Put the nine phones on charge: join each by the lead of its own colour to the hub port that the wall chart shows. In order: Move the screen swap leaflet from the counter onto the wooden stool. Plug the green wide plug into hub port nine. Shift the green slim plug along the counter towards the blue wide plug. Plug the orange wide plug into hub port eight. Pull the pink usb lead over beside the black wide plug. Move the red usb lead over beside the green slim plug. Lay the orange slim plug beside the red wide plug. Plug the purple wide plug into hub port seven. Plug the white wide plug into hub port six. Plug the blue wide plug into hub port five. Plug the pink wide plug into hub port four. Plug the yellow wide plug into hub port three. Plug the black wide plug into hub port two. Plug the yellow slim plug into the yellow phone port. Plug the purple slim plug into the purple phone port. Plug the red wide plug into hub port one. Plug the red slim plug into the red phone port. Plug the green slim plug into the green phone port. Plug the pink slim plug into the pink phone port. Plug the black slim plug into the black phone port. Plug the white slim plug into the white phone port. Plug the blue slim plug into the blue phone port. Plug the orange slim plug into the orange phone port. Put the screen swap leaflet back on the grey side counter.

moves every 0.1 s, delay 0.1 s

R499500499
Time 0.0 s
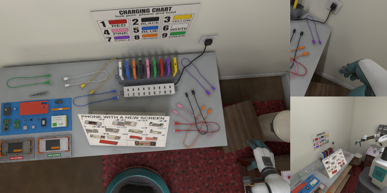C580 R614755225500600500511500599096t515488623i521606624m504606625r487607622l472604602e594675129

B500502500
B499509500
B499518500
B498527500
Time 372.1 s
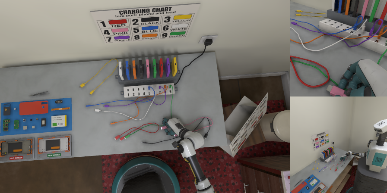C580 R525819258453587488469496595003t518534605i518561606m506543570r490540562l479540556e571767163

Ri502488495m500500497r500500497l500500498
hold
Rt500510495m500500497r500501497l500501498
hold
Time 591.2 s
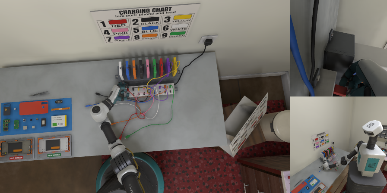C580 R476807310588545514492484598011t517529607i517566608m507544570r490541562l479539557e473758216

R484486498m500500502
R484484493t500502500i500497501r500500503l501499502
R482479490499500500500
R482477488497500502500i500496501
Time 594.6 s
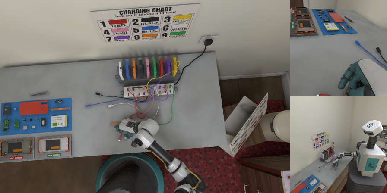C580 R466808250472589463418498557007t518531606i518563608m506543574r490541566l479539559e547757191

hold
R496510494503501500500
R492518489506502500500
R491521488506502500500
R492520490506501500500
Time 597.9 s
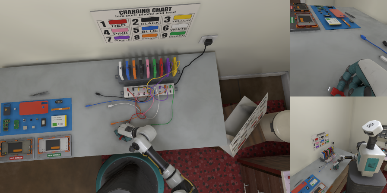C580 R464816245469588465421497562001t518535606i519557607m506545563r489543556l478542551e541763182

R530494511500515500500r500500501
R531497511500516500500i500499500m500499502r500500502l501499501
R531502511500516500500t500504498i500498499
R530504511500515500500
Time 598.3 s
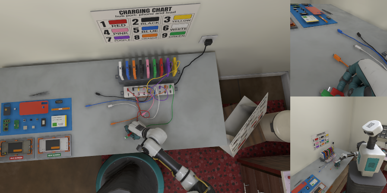C580 R477814250462588473437497578001t518535606i519557608m506545564r490542557l479541551e556752183

R526505510500514500500t501505497i501497498m500500499r500501499l500501500
R517506506500509500500t501504498i500497499
R507507502500504500500i500498500r500500499
R501505500t501503498i500499500m500500501r500499500l500500501
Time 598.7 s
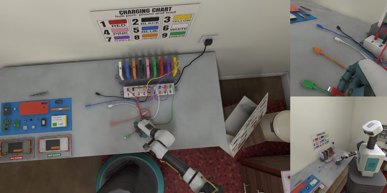C580 R487816254458588479451497587001t518535606i519557607m506544564r490543557l478542551e564744183

R499503500r500499501l501499501
Rm500500502
Rr500500501l501499501
R499501500
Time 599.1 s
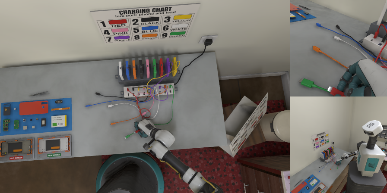C580 R487817254458588479451497587001t519535605i519558608m506544565r490542558l479541552e563744183

R498502502
R497503503
R498504502
R498505501t500502499
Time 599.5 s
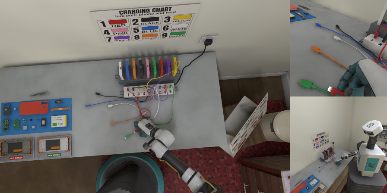C580 R486817254458588479451497587001t519535605i519558608m506544566r490542558l479541553e562746183

R499504500t500501500i500499500
Rt500499500i500501500
Rt500497500i500503500
hold
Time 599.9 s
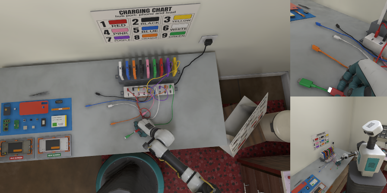C580 R486818254458588479451497587002t519534605i519559608m506544566r490542558l479541553e561747183

hold
hold
hold
hold
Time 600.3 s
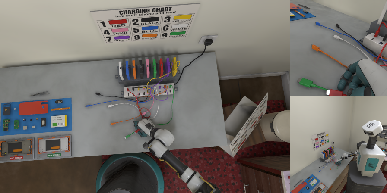C580 R486818255458588479451497587006t519532605i519561608m506544566r490542558l479541553e561747183

R498502499502496497500t500499500i500501500
R498502498503493495500
R498503499502494496500
hold
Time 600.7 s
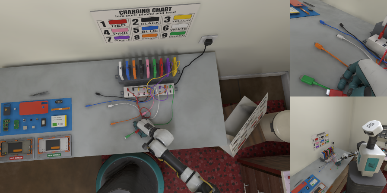C580 R486819254463590479446497584007t519531605i519562608m506544566r490542558l479541553e561747183

hold
R499502499
Rt499504501i500495500m500499509r500498508l500498507
hold
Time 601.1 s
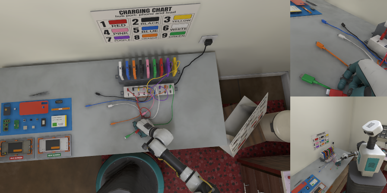C580 R486819254464591479445497583007t519531605i519562608m506544566r490542558l479540553e560748183

Ri500495500
Rt499500500i500498499
Rt499502499i500497498m500500498r500500498l501501498
Rm500500497r500500497
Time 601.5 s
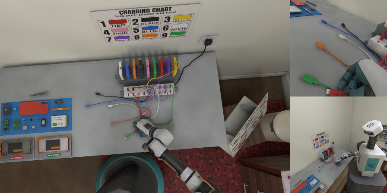C580 R486819254464591479445497583003t518533606i518559608m506543574r490540566l478539560e560748183

Rm500500497l501500497
R499502501m500500497r500500497l500500498
hold
R498502502
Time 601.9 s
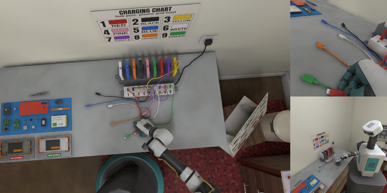C580 R486819254464591479445497583003t518533606i518559608m507543570r490540562l479539556e560748183

R498503502m500500498r500501499l500501499
R498504501
R499505500
hold
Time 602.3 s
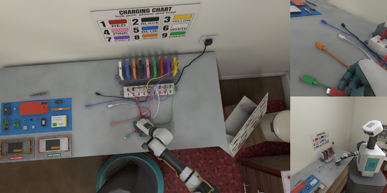C580 R486819255464591479444497583002t519534606i518558608m507543568r490541561l478540555e560748183

hold
R499502500
R500499499
R500497499
R499497500500501500500
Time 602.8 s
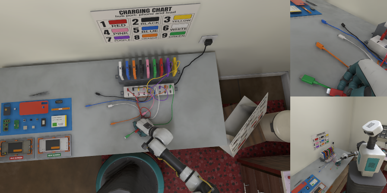C580 R486819255464591479445497583002t518534606i518559608m507543568r490541561l478540555e560748183

R498498502500507500500
R497499503500512500500
R497501501500509500500
R498503500
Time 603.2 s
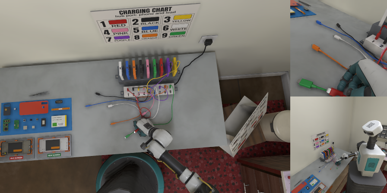C580 R486817255462591482452497588002t518534606i518558607m507543568r490541561l478540555e560749181

R500505500
R500506500
R499506500
R499505500
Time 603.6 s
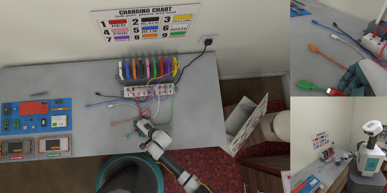C580 R485819255461591483455497589002t518534606i518557607m507543568r490541561l478540555e558750179

R499504500t500501500
Ri500499500
hold
hold
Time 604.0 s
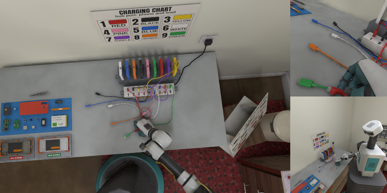C580 R485819255461591483455497589000t518535605i519556607m507543568r490541561l478540555e558751179

R499502501m500500501
R498501501t499497502i499503501m500500502r500500502l500500501
R498500501t499495502i499507501r500500503l501499503
R498499501t499494502i499508501m500500502r500501503l501499504
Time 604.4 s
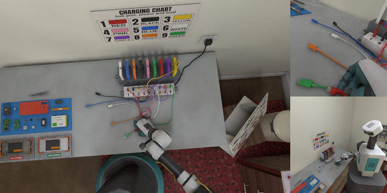C580 R485819256461591483455497589001t518534605i518558607m507543569r490541562l478540556e558751179

Rt499494501m500500502r500500502
Rm500500504r500500502
Rt500497500
Rr500499501
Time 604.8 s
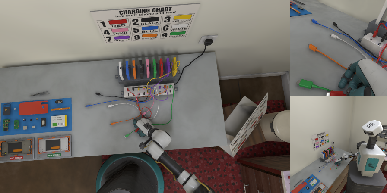C580 R485819256461591483455497589011t517528606i518565608m507543573r490541565l479539559e558751179

hold
Rt500501500
R500501500500498500500
R500501500500492501500
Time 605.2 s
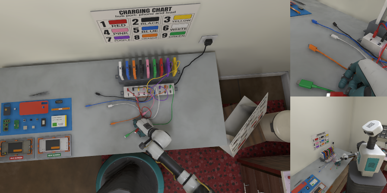C580 R485819256461591483455497589011t518528606i518565608m507543574r490540566l479539559e558751179

R500501500499486502500t500501500i500499499
R500501500499483502500t500502500i500497499m500500498r500500498l500500499
R500501500498483502500t500502499m500500497r500500497l500500497
R500500500498483502500m500500497r500500497
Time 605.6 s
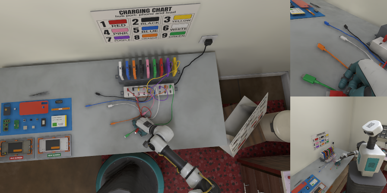C580 R486819256463590475438497578009t518530606i518563607m507543573r490540565l479539559e560747187

R500500499499484502500t500500501i500501501m499500500r499500500l501500500
R501500498t500500501m500500502r500500502l500500502
R502500497500497500500m500500502
R503500495m500500502r500500502l500500502
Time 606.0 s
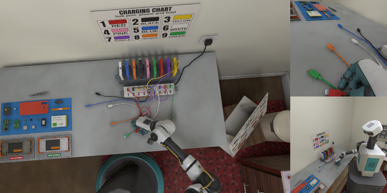C580 R486818255467588467425496567008t518531606i518563608m506543573r490540565l479539559e560744194

R504501495
R505501495
R505501495
R505501494
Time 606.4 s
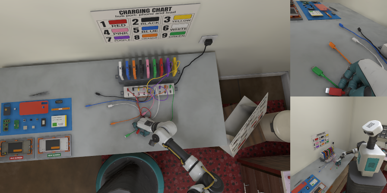C580 R488818253467588467425496566008t518531606i518564608m506543574r490540566l479539560e562742194

R504501496
hold
R499501500
hold
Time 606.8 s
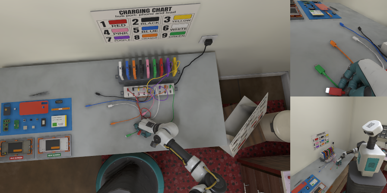C580 R490818252467588467425496566008t518531606i518564608m506543574r490540566l479539560e564740194

Ri500499499
hold
hold
R498501499502494502500t500501500
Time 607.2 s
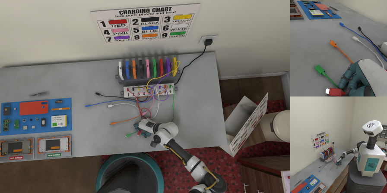C580 R490818252467588467425496566008t518530606i518563607m506543574r490540566l479539560e564740194

R497501498503489504500t500503499i500497499m500500499r500500499l500500499
R496501498504487505500t500501500i500500501m500501501r500501500
R496501499504488505500t500502499i500498500m500501500r500500499
R497502499503492503500t500504499i501496499m500500497r500500497l501500497
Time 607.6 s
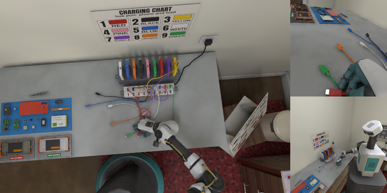C580 R489818251467588467417489554006t518532606i518562608m506543574r490540566l478539559e563741196

R499503499r500500497
Rt499499501i500501501m500500502r500500501l500500501
Ri499502501m500500502r500500502l500500502
Ri499500500m500500503r500500503
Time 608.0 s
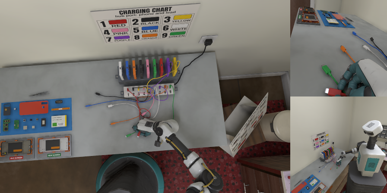C580 R489819251467588467414487550002t518535605i518561608m506543573r490540564l479539558e562742197

Rt499501500i500496499m500500499r500501500
Rt500503499i501495498m500500497r500500497l501500497
Ri501495498
Rm500500497r500500497
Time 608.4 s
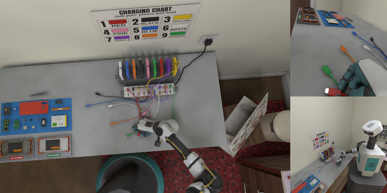C580 R489819251467588467414487550002t518535605i518560608m506543571r490540564l479539557e562742197

Rm500500497r500500497l501500498
Rm500500497l500500498
R499502500t500503499i501495498m500500497r500500497l500500498
Rl500500498
R499501500t499502500i500497499m500500501r500501500l501500500
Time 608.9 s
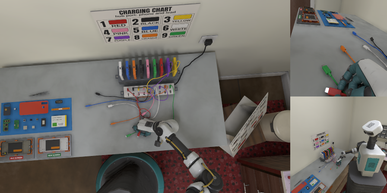C580 R489819251467588467414487550001t519535605i518559608m506543567r490540560l479539554e561742197

R499500499t499499501i500501500m500500505r500501503l500500503
R498500498499497497500t499497501i500503500m500500506r500500504
R497500497498494494500m500500505r500499504
R496501497498493493500t499497501i499502500r500499503l500500502
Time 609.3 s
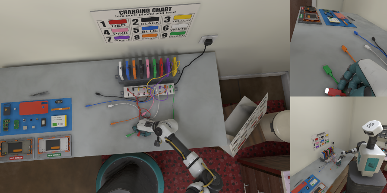C580 R489818250470589465413489547004t518533606i518561608m506543572r490540563l479539556e561742197

R497501497499494493500m500500502
R497502498499496496500r500500502l500500502
R498503498
R499503499l500500502
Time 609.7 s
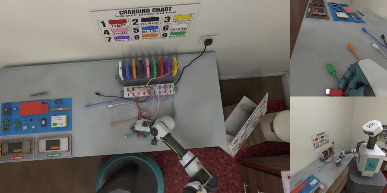C580 R488819249479590461409497541006t517531607i518562607m506543574r491540565l478539558e558746197

Rt501501500
Ri500501501
Rt500501500
Rt500499500i500502502
R499501498500498500500i499502502
R499500498500494500500
R498500498499489500500i499502502
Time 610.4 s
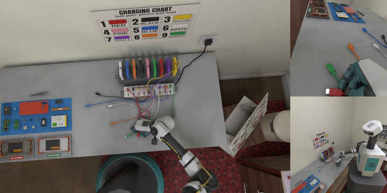C580 R488818249480590461409497540006t518531606i518562607m506543574r491540566l478539560e558746197

R497501498499485500500
R496501498499483500500
R497502497499484500500i500502500
R498504498499490500500
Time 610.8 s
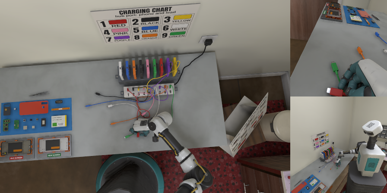C580 R488818249487589457402497522007t518531606i518563609m506543574r491540566l478539560e552750200

R499507499
hold
Rt499505500i500497501
hold
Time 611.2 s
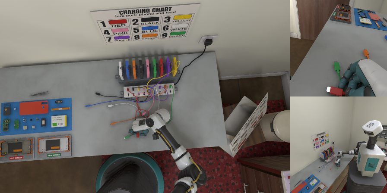C580 R487819248491589455401496513007t518531606i518563607m506543574r491540566l478539560e548753202

Ri500496501
Ri499502501
hold
Rt500497500i500499500
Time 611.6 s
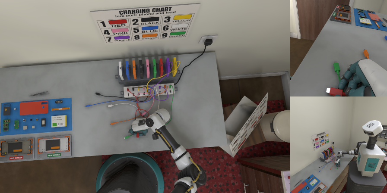C580 R487819248491589455401496513002t518535606i518561607m506543574r491540566l478539560e548753202

Rt500499499i500496500m500500499r500501499l501500498
Rt500502499i501494499m500500497r500500497l501500497
Rt500504499
Rt500504499i501495499m500500497r500500497l501500497
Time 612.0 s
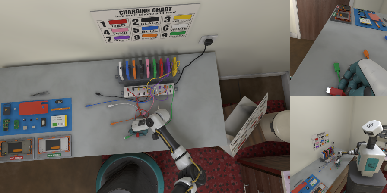C580 R487819248491589455401496513002t518535605i518561606m507543573r491540565l479539558e548753202

Rm500500497r500500497
Rm500500497l500500498
Rm500500497r499500497l500500498
Ri500494499m500500497l500500498
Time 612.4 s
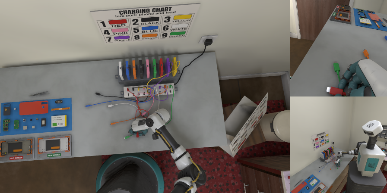C580 R487819249491589455401496513001t518536605i519561606m507543568r491540561l479539555e548753202

Rm500500497r500501497l500501498
Rm500500497l500501498
hold
Rt500503498i501494498m500501498r499501498l500501498
Rt500504498
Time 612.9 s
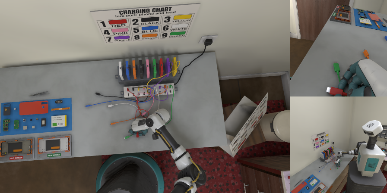C580 R487819248491589455401496513001t518536605i518560607m507543565r491540558l479540552e548753202

R501503499i501493498m500501499r499501499l500501499
R499501500m500501499r500502499
R499499500
R500497500
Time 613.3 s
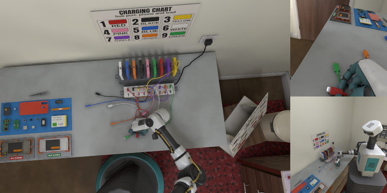C580 R486819249491589455401496513001t518536605i518560607m507545563r490542556l478541551e548754202

R500494499501501499500i501495498
R498493499500503499500t500502499i500497499
R497495499500509500500i500498500m500500501r500500501l500500501
R497498500500515500500t500501499m500499502r500500502
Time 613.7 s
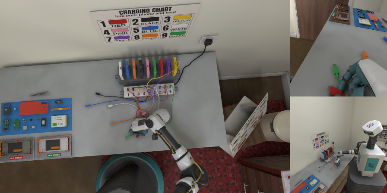C580 R487816248491589456401497514001t518536606i518558607m507545563r490543556l478542551e550752202

R496500499500523500500t500502499l501499502
R495502498500530500500t500503499i500497499m500500502r500499502
R494502497500534500500
R492501497500535500500t501504499m500500501
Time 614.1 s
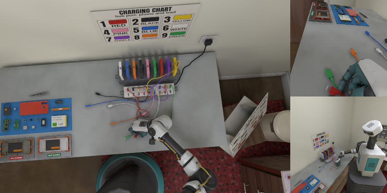C580 R485816248478589460410498544001t517535606i518558607m507544565r490542558l479541553e558746197

R492500497500534500500t501505498i501496498m500500499r500501499l500501499
R492501496501532500500r500501498
R492501496501530500500t500506497i501495497m500501498
R493501497501529500500i501494497l500500499
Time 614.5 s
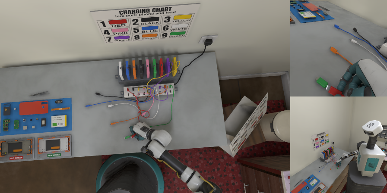C580 R481816248462589475441498581001t518536606i519558608m507544565r490542558l478541552e561747181

R494501498500526500500t500507496r499501499
R495502498500520499500m500500499
R496502499500512499500t501506497i501495498
R497501500500505500500t500504498i500497499
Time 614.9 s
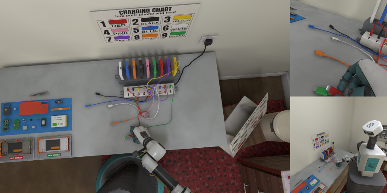C580 R479815247455589490474497596001t518536606i518558607m507545563r490543556l478541551e551757163

Rt500503498i500498499m500500501r500499500
Rm500499502r500499501l501500501
Rr500499502
R498501499500498499500m500499502
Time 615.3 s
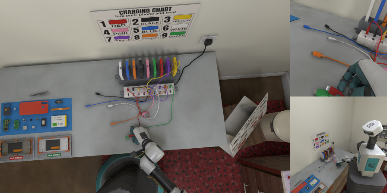C580 R478815248455589492478497598001t518535606i518558607m507545564r490542557l478541552e548758161

R494501498500494500500
R491501498500490500500
R489501498500487500500
R489501497500486500500
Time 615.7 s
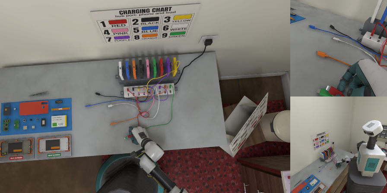C580 R477815247456589489471497596000t518535606i518558607m507544565r490542558l479541552e549758163

R491501498500489500500
R494503499500494500500
R497505499
hold
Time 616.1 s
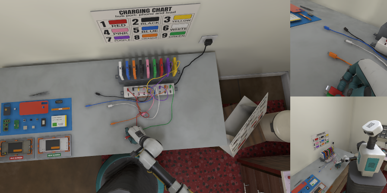C580 R473816246458589482456497590000t518535606i518558607m507544566r490542558l479541552e549759167

R499503500l500499501
Rt501504498i501496498
Ri501495498m500501499r500500499l500500499
Rt500505498m500501498r500501498
